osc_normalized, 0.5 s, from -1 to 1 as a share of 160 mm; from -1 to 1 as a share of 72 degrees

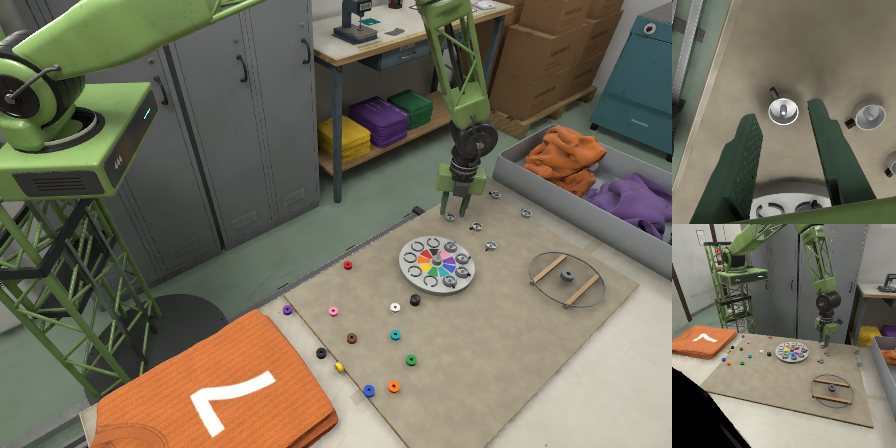R 929 14 32, 0 0 -100, 97 -25 0, 38. Base. Camera 580 -760 741, 4 73 -68, 100 -6 -1

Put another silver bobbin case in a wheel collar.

[-0.001, 0.000, -0.102, 0.000, 0.000, 0.011, 0.27, 0.000, 0.000, 0.000]
